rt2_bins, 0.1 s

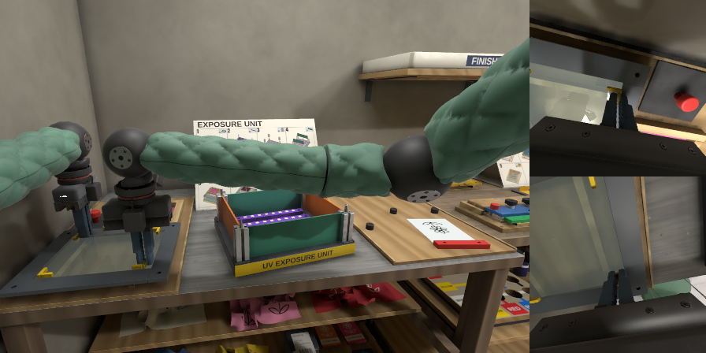R 755 77 45, 0 0 -100, -41 -91 0, 6. L 952 167 45, 0 -1 -100, 91 -41 1, 6. Base. Camera 213 161 353, 80 -54 -28, -56 -83 0

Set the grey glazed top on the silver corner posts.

0 128 128 129 128 128 128 254 128 128 129 128 128 128 255 128 128 128
